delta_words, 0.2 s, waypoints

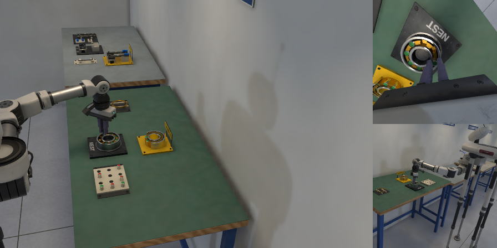R -312 886 1333, 0 100 0, -93 0 38, 13. Base. Camera 955, 3 53 85, 100 -6 0

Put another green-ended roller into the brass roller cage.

R down 6 tipaway 0 open 12 B500500500
